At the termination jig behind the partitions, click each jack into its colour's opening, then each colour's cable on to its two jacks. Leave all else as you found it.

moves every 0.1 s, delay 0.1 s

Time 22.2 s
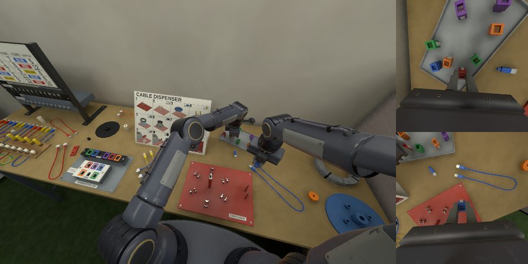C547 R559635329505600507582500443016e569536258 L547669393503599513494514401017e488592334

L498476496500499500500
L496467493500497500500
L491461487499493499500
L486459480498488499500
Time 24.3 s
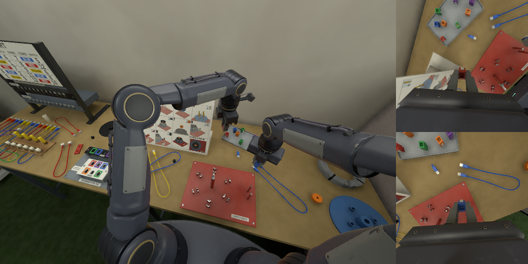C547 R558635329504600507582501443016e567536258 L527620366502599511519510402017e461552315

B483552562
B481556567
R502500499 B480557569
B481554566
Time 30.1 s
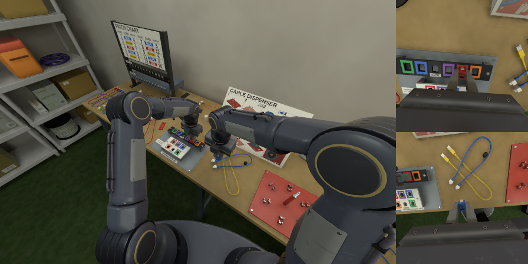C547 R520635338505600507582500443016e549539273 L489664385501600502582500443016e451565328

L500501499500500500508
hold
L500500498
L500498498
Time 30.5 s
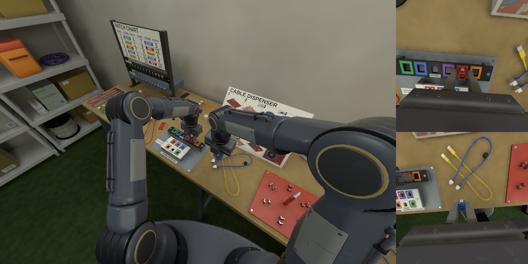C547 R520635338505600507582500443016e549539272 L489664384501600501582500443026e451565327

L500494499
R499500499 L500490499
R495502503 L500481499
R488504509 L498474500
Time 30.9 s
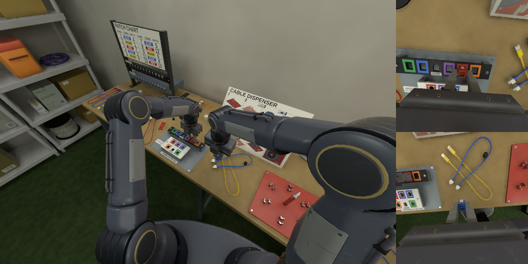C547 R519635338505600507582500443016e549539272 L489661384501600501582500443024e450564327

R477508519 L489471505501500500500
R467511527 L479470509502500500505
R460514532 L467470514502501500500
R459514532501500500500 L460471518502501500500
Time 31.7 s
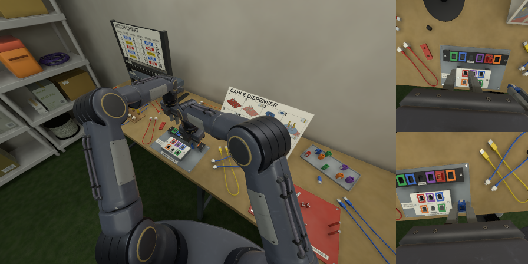C547 R490646362505600507582499443016e527557293 L464637396502600507581503441029e439558319

R467515527 L456470520503501500500
R476514519 L458471519503501500500
R487514511 L462474517503500500500
R496514504 L469479513503500500500
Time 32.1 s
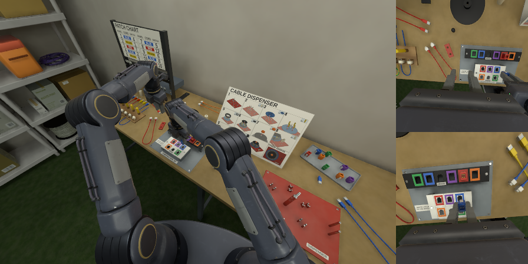C547 R477653372505600507582500443016e516575303 L445625404503599512581505441029e434559319

R500513500 L481486508
R501511498500501500500 L491493503
R501507498 L497497501
R501504499
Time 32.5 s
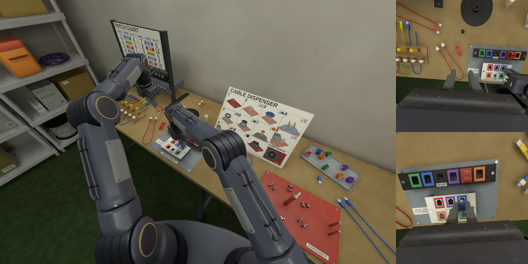C547 R477658373505600507582500442016e515579304 L438620408503599513580506441029e432562321

L501499498
hold
hold
hold
hold
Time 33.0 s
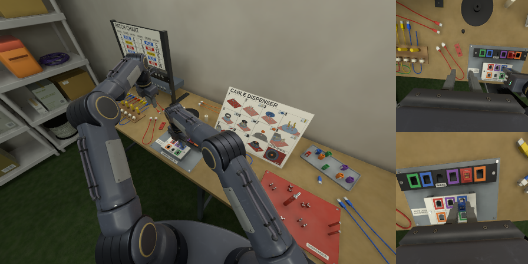C547 R477659373505600507581500442016e515580305 L437620408503599513581506441029e432562321

hold
hold
R502499498
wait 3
R501501499
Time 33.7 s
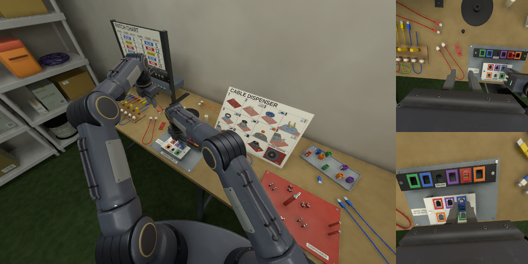C547 R477659373505600507581500442016e515580304 L437620408503599513581506441029e432562321

R501502498500499500500
R500505498
R500507498
R500509498
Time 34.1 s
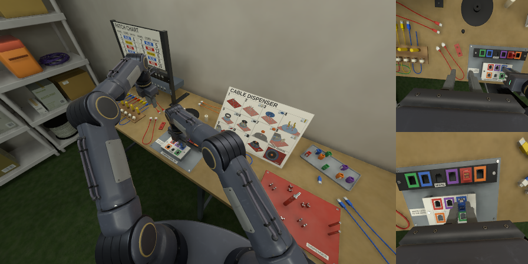C547 R477661373505600507582500443016e515580305 L437620408503599513581506441029e432562321

R501509499
R501510499
R501511499
R501511499
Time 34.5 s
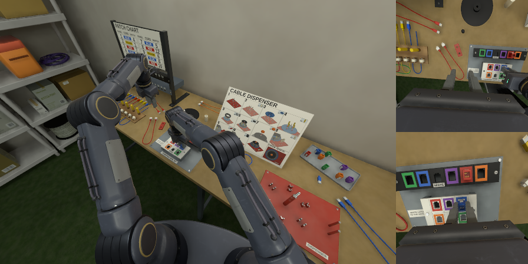C547 R476663373505600508582500443016e514581306 L437620408503599514580506441029e432562321

R501510499
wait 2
R501505499
R501502499500500501510
R501501499500500501508
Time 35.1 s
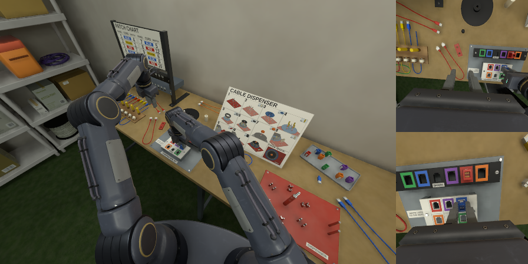C547 R476663373505600507582500443016e514582306 L437620408503599513581506441029e432562322

hold
hold
hold
hold
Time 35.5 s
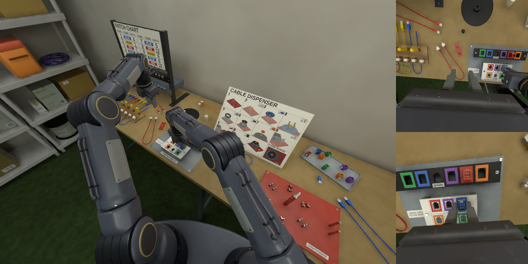C547 R477664373505600507582500443026e514581305 L437620408503599513581506441029e432562321

R500498498 L501499497
R500494498 L502499491e494497495
R501489498 L503499483
R501481498500500500500 L506498468
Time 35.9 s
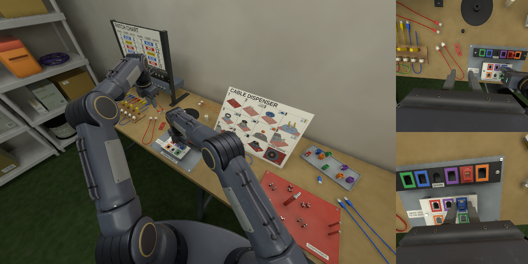C547 R476663372505600507582500443024e515581305 L438620406503599513580506441029e431561320

R503474497500501500500 L508498456
R507467491500505500500 L508498457
R512463485500510501504 L507499465
R517461479500515501500 L505500479
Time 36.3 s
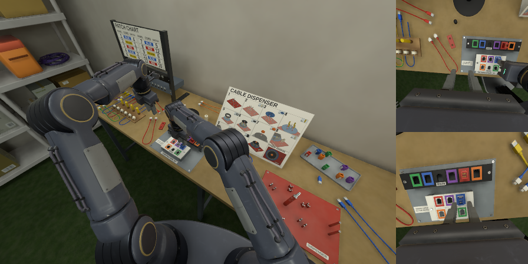C547 R478653371505600507580500440024e516575303 L440620391502599514581506441029e428551306

R520461476501518501500 L503500490
R517468479500516501500
R513478484500511501500
R507490492500505501500 L500499499
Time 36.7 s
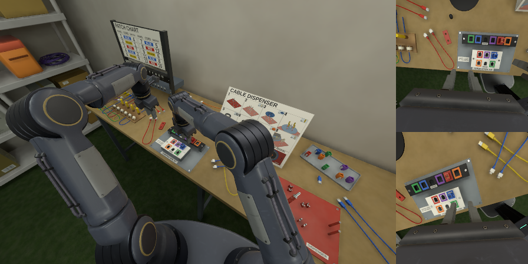C547 R485638363504600507564502424028e522560294 L441620386503599514581506441029e427548302

R502496497500502500500
R501499498
hold
hold
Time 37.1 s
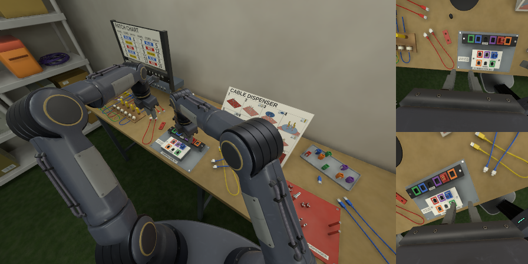C547 R486635361504600506560502420028e523558292 L441620386503599513581506441029e427548302

hold
B501497496
B504488485
B508476468
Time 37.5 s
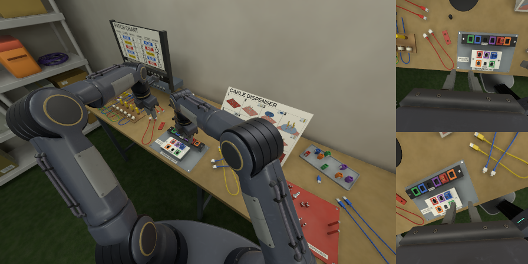C547 R487635361505600506560502420028e524558292 L442620386503599514581506441029e427548301

B511464452
B514454440
B515449434
B515448431
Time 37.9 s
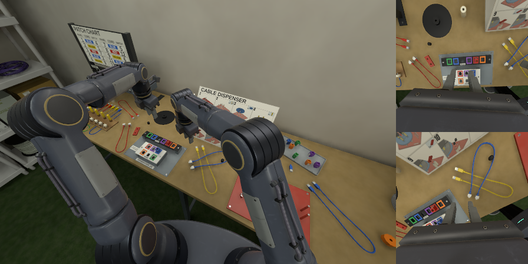C547 R487635361504600506560502420028e520557292 L442620386503599513580506441029e423548299

B514449432
B513454440
B511462450
B508474465
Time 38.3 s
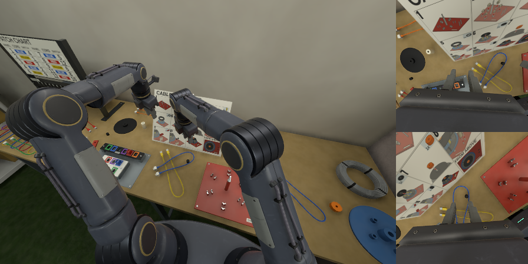C547 R486635361504600506560502420028e519557292 L441620386502599513580506441029e423548299

B504488483
hold
hold
hold
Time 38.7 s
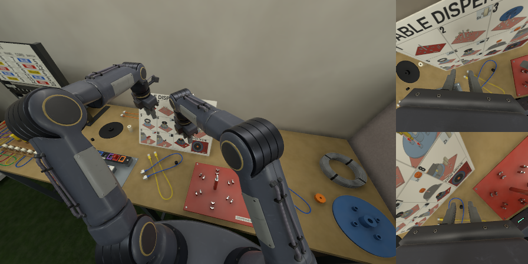C547 R486635361504600506560502420028e523557292 L441620386502599514581506441029e427548301

hold
hold
hold
hold
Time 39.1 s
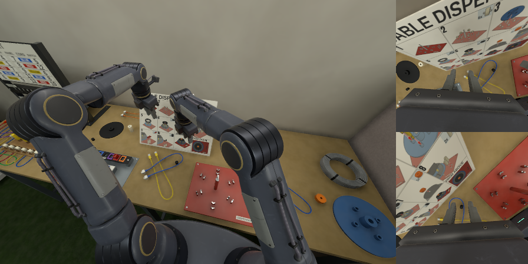C547 R486635361504600506560502420028e523558292 L441620386503599513581506441029e427548302

R508499499500505500500
R517499499500510501500 L502499498
R531499499501519502500 L508501496501498502500
R542499498501527502500 L515503494502496504500
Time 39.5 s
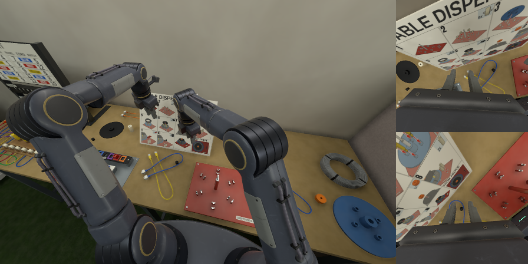C547 R491635361504600506552503415028e525557291 L442620386502599514581506441029e427548302

R551499498500533502500 L527507489504493506500
R552499499500534503500 L538511485505490508500
R554499499501535502500 L546513483506489509500
R555499498500535502500 L549513482506489509500
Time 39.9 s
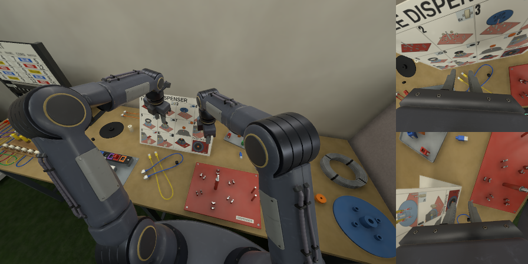C547 R512635361503600504506504400028e533551288 L454624382491598519586517452029e432545300

R554499498500535502500 L552513482504492506500
R553499499500535502500 L553513484501495502500
R554499499500535501500 L554513485498498499500
R555499499500535501500 L555513485496500498500
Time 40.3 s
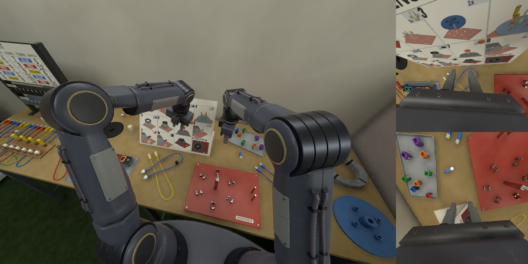C547 R535635361502600503455504411028e540548287 L476630375482596521589525461029e442544303

R553499499500535501500 L555513485496500497500
R552499499500535501500 L555512485497500496500
R553499499500535501500 L556513485497501496500
R553499499500534501500 L556513485496501497500
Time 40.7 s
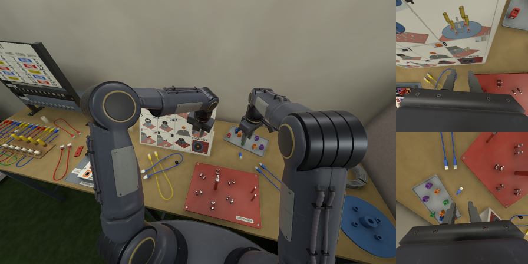C547 R558635361501600502416502446028e546547287 L500636369486598516590520460029e453548310

R552499499499533501500 L554513486496501497500e530516517
R549500498499532501500 L554512487496501496500
R538500499500526500500 L550513493497502496500
R525499499500517500500 L545514502498503496500
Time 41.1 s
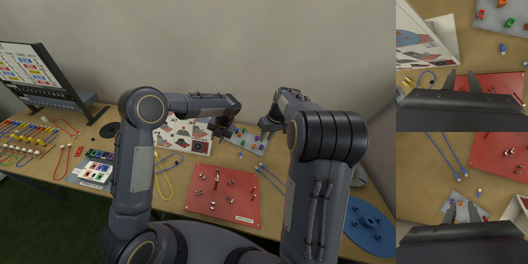C547 R579635361500600500400500491028e552550291 L523642364491599510590513458029e466554316

R512499499500508500500 L533516519500504496500
L524518535501506496500
R499499499 L517519546501508496500
L514519551502509496500
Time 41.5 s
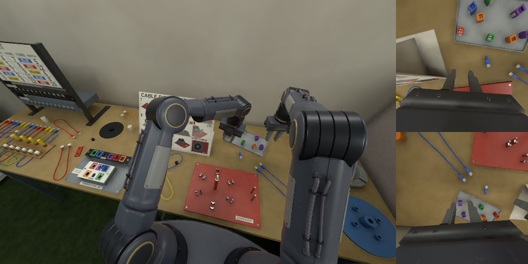C547 R584635361500600500400500502028e554551292 L537649375496599510587508451029e477565323

L512519548503508497500
L510519542503507497500
L507517529502505498500
L503514517
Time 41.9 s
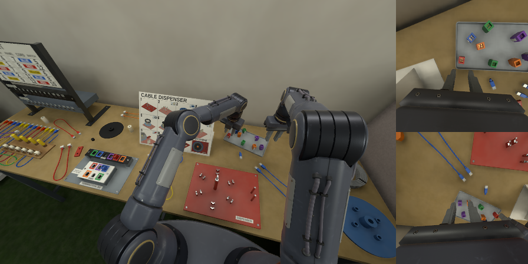C547 R584635361500600500400500502028e554551292 L542658393502599512581506442029e485582331

L500509507501501499500
L499505502
hold
L499500499
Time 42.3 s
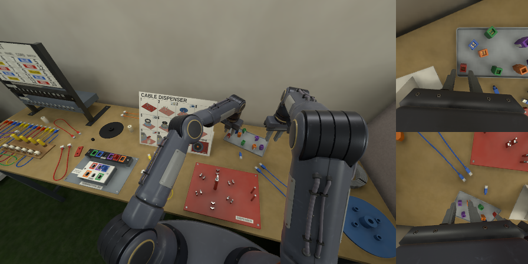C547 R584635361500600500400500502028e554551292 L543662396503599513580505441029e487588333

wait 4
R499499499
R498499500
hold
hold
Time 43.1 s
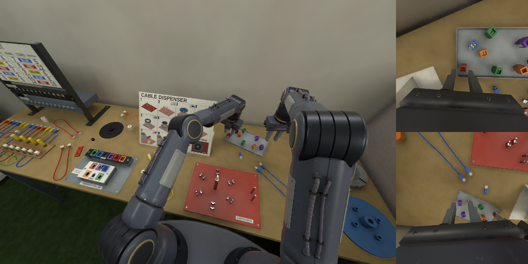C547 R583635361500600500400500502028e554551292 L543662396503599513580506441029e487588333

hold
L500500499
L502502500
L503507501
L503512501501499500500
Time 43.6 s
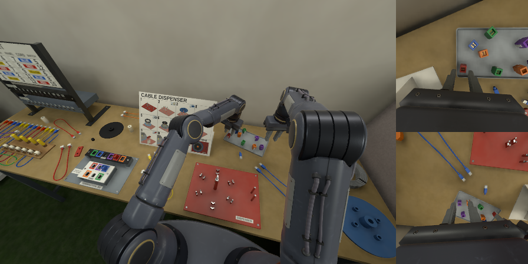C547 R583635361500600500400500502028e554551292 L543662397503599513580506441029e488589333

L501513501
L500511501
L500507500
L500503499
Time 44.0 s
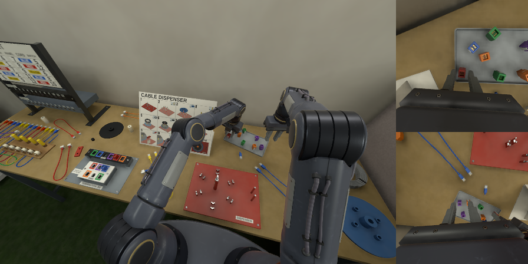C547 R583635361500600500400500502028e554551292 L544667398503599514581506442029e489593333

L499500499
hold
L499499499500500500471
hold
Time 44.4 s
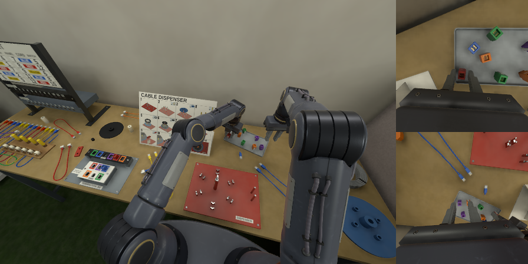C547 R583635361500600500400500502028e554551292 L544668398503599514581506442029e490593333

hold
hold
hold
hold
hold
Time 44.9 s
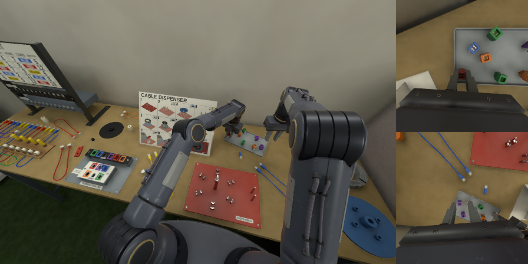C547 R583635361500600500400500502028e554551292 L544668398503599514581506442017e490594333

hold
hold
hold
L498499499
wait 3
L499494498
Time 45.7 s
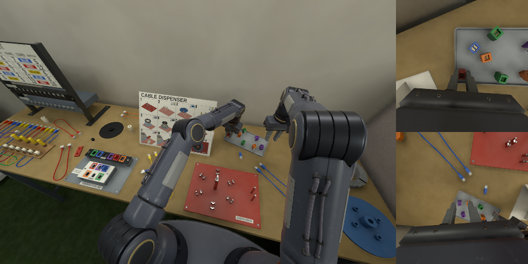C547 R583635361500600500400500502028e554551292 L544668398503599514581506442017e489593333

R499500499 L499488497
R497505502 L499478495500502499500
R495513508 L498473492500504498500
R493525516 L496474482501511496500e475469498
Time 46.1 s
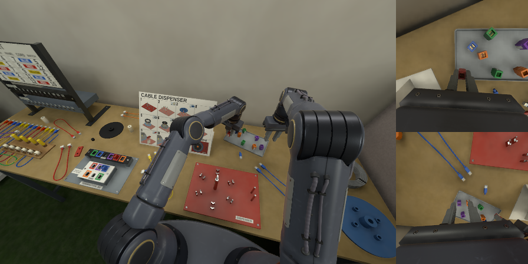C547 R583637362500600500400500502028e554552293 L544662397504599514580505440017e488590333

R490535523 L495480472503519493500e461462497
R489540525 L493485463505525491500e452459494
R489538524 L492490457507529489500e450465492
R492532517 L492491452509531489500e449470490
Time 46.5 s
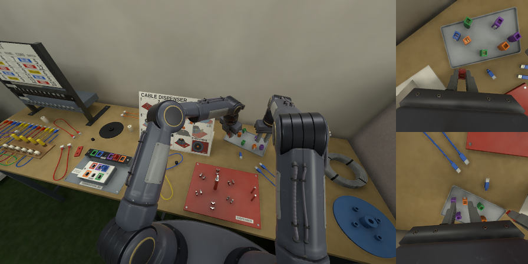C547 R579652372500600500400500502028e553561303 L542654384519597517559502419017e474574331

R495523509 L492492452510531489500
R498515504 L489490454511532490500
R499508501 L482489459511532493500
L471487470509532498500
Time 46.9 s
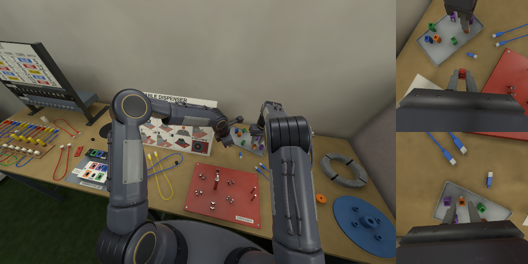C547 R577661376500600500400500502028e552569309 L538650365541589518518511402017e453562325

R500500499 L460485479508532502500
L452483486507533504500
L448481489506534505500
L447481490506534505500
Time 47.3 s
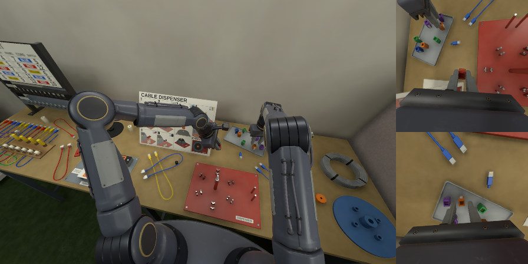C547 R577661376500600500400500502028e552570309 L521643357546589508471524407017e431561320

L446481489506536504500
L447482490505535503500e462512485
L445483491505535502500
L446488494506533504500
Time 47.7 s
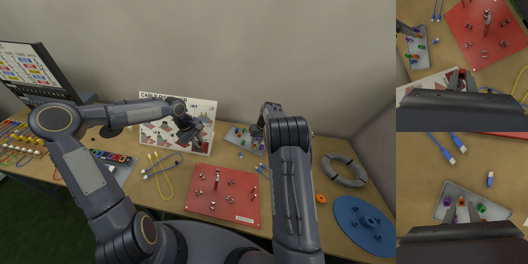C547 R577661376500600500400500502028e552569309 L498635353541591494428529437017e413564313

L446493497507533507500
L446498500507532510500
L444501502508533512500
L444503503507533513500
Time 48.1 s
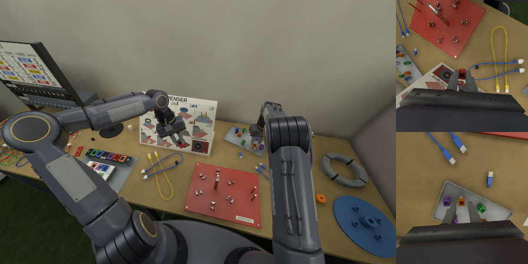C547 R577661376500600500400500502028e553570309 L475633352526596488405524482017e404566306

L445502503505532513500
L447502503503530512500e490505495
L450502503502529511500
L464501502501522509500
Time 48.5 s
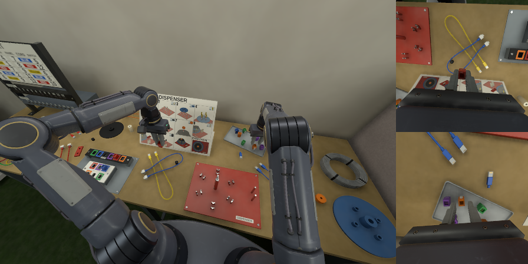C547 R577661376500600500400500502028e553570309 L452635353504599488404507529017e400566301

L477500501500514506500
L489499500500507503500
L496500499
hold
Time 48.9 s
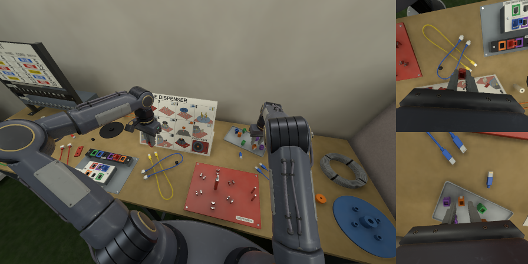C547 R577662376500600500400500502028e553570309 L443635354494599489411500546016e398567300

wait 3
L502499499
R502499499
hold
hold
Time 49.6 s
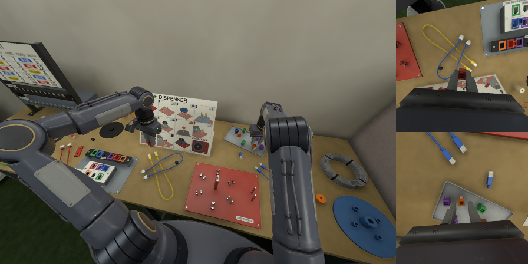C547 R578661376500600500400500502028e553570309 L444635354494599489411500546016e398567300

hold
R500502499
R501504499
R502509499
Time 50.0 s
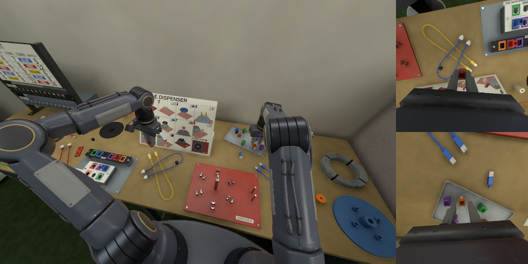C547 R578662376500600500400500502028e553570309 L444635354494599489411500546016e398567300

R502512499
R501513499
R500511499
R500507499 L501499498
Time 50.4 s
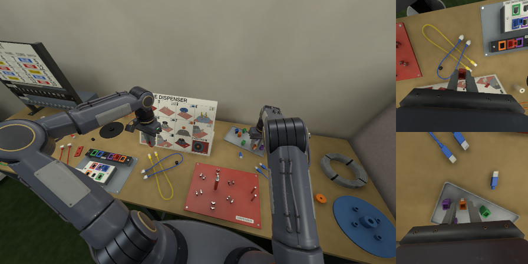C547 R578667377500600500400500502028e553572311 L443635354494599489411500546016e398567300

hold
hold
R501499499500500500472
hold
hold
